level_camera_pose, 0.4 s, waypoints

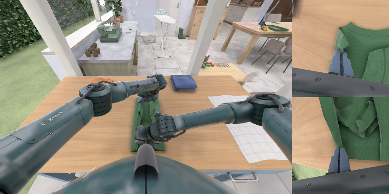R -34 501 215, -48 86 14, 87 49 2, 1. L -31 496 464, -47 86 20, 88 48 0, 4. Base. Head 0 45. Camera 1365, 0 70 71, 100 0 0
R491625304452586514587549502001 L492624366453586520588548500004 B500500500 E500500

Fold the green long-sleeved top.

R492628304447584513585553501003 L493626366449583521585553500000 E500504
